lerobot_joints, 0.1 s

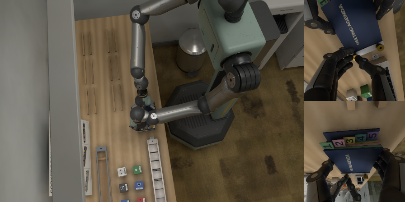R joints 65 11 -114 78 -30 -11 -24, 464 93 30, 8 44 -89, -99 12 -3, 99, tips 0 -59 145, 23 55 147, 0 57 147, -23 57 146. L joints 10 -4 0 88 -26 -98 -11, 510 173 67, 0 0 -100, -79 61 0, 2, tips 0 10 145, 23 -9 147, 0 -10 147, -23 -10 147. Torso joints 905. Base. Camera 551 625 1758, -8 -32 -94, -97 26 -1
{"right_j1.pos": 64.6, "right_j2.pos": 11.1, "right_j3.pos": -113.8, "right_j4.pos": 78.2, "right_j5.pos": -30.4, "right_j6.pos": -10.9, "right_j7.pos": -23.7, "right_grip.pos": 78, "right_thumb_x.pos": 0.0, "right_thumb_y.pos": -59.2, "right_thumb_z.pos": 145.1, "right_index_x.pos": 23.0, "right_index_y.pos": 54.8, "right_index_z.pos": 146.6, "right_middle_x.pos": 0.0, "right_middle_y.pos": 57.1, "right_middle_z.pos": 146.7, "right_ring_x.pos": -23.0, "right_ring_y.pos": 56.9, "right_ring_z.pos": 146.5, "left_j1.pos": 9.6, "left_j2.pos": -3.6, "left_j3.pos": -0.5, "left_j4.pos": 87.9, "left_j5.pos": -26.0, "left_j6.pos": -98.5, "left_j7.pos": -10.6, "left_grip.pos": 2, "left_thumb_x.pos": 0.0, "left_thumb_y.pos": 10.1, "left_thumb_z.pos": 144.5, "left_index_x.pos": 23.0, "left_index_y.pos": -9.2, "left_index_z.pos": 146.6, "left_middle_x.pos": 0.0, "left_middle_y.pos": -9.8, "left_middle_z.pos": 147.4, "left_ring_x.pos": -23.0, "left_ring_y.pos": -9.7, "left_ring_z.pos": 146.8, "t1.pos": 904.6, "forward.pos": 0.0, "left.pos": 0.0, "turn_left.pos": 0.0}

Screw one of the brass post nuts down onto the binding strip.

{"right_j1.pos": 64.4, "right_j2.pos": 10.9, "right_j3.pos": -113.9, "right_j4.pos": 77.4, "right_j5.pos": -30.6, "right_j6.pos": -10.5, "right_j7.pos": -23.8, "right_grip.pos": 66, "right_thumb_x.pos": 0.0, "right_thumb_y.pos": -28.0, "right_thumb_z.pos": 144.2, "right_index_x.pos": 23.0, "right_index_y.pos": 40.0, "right_index_z.pos": 147.5, "right_middle_x.pos": 0.0, "right_middle_y.pos": 36.2, "right_middle_z.pos": 147.7, "right_ring_x.pos": -23.0, "right_ring_y.pos": 36.9, "right_ring_z.pos": 147.4, "left_j1.pos": 10.7, "left_j2.pos": -4.8, "left_j3.pos": 3.8, "left_j4.pos": 85.5, "left_j5.pos": -38.6, "left_j6.pos": -98.3, "left_j7.pos": -30.3, "left_grip.pos": 6, "left_thumb_x.pos": 0.0, "left_thumb_y.pos": 16.1, "left_thumb_z.pos": 147.4, "left_index_x.pos": 23.0, "left_index_y.pos": -9.5, "left_index_z.pos": 146.8, "left_middle_x.pos": 0.0, "left_middle_y.pos": -9.7, "left_middle_z.pos": 146.7, "left_ring_x.pos": -23.0, "left_ring_y.pos": -10.0, "left_ring_z.pos": 147.0, "t1.pos": 903.9, "forward.pos": 0.0, "left.pos": 0.1, "turn_left.pos": 0.0}
